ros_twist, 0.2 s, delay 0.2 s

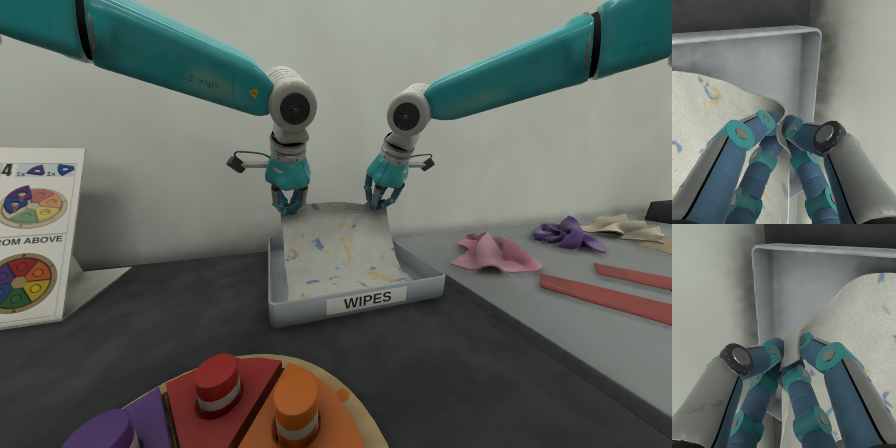R 687 -135 149, 56 12 -82, -71 57 -41, 0, tips 0 -6 124, 9 0 125, 0 6 128, -7 0 126. L 645 63 148, 52 11 -84, 43 82 38, 0, tips 0 5 124, 8 0 125, 0 -7 125, -8 0 126. Base. Camera 171 -6 241, 96 -6 -27, -7 -100 0

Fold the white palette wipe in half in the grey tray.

right_twist: {linear: {x: 0.065, y: 0.011, z: -0.046}, angular: {x: 0.01, y: -0.13, z: 0.00}}
right_gripper: {position: 0.000}
right_thumb: {thumb_x: 0.000, thumb_y: 0.000, thumb_z: 0.000}
right_index: {index_x: 0.000, index_y: 0.000, index_z: 0.000}
right_middle: {middle_x: 0.000, middle_y: 0.000, middle_z: 0.000}
right_ring: {ring_x: 0.000, ring_y: 0.000, ring_z: 0.000}
left_twist: {linear: {x: 0.072, y: 0.012, z: -0.048}, angular: {x: 0.04, y: -0.11, z: 0.00}}
left_gripper: {position: 0.000}
left_thumb: {thumb_x: 0.000, thumb_y: 0.000, thumb_z: 0.000}
left_index: {index_x: 0.000, index_y: 0.000, index_z: 0.000}
left_middle: {middle_x: 0.000, middle_y: 0.000, middle_z: 0.000}
left_ring: {ring_x: 0.000, ring_y: 0.000, ring_z: 0.000}
cmd_vel: {linear: {x: 0.000, y: 0.000}, angular: {z: 0.00}}
